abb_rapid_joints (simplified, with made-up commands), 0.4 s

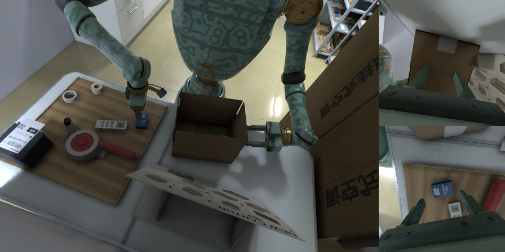R joints 83 46 -103 114 -137 87 -59, 410 -198 91, 0 -1 -100, 96 29 0, 84. L joints 0 23 12 91 137 -109 -58, 373 229 92, 17 -96 -21, 99 17 -1, 60. Torso joints 289. Base. Camera 846 52 723, -57 -6 -82, -28 95 12
T_ROB_R: MoveAbsJ [83.1,46.1,-103.4,114.4,-137.2,87.0,-59.1], v10, fine, tool0;
T_ROB_R: g_MoveTo 84.1;
T_ROB_L: MoveAbsJ [-0.1,22.5,11.6,91.0,137.0,-109.0,-58.5], v10, fine, tool0;
T_ROB_L: g_MoveTo 59.8;
Set_torso [289.4];
Set_base [0.0,0.0,0.0];

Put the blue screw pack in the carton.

T_ROB_R: MoveAbsJ [82.4,46.8,-103.2,114.0,-136.8,85.9,-59.5], v20, fine, tool0;
